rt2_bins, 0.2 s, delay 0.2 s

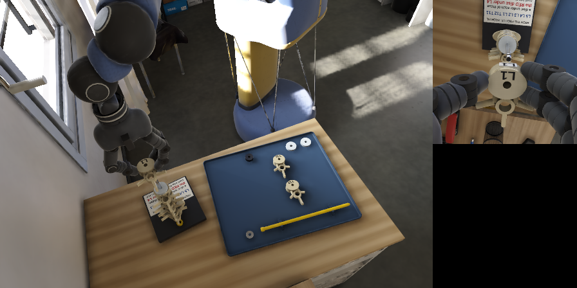R 324 -1043 368, 1 -1 -100, 35 94 0, 33, tips 0 -28 176, 15 26 178, -15 28 178. Base. Camera 743 -1153 935, -46 37 -81, 74 67 -11

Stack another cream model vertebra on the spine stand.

0 126 129 121 128 128 128 224 128 128 128 128 128 128 128 128 128 128 128 128
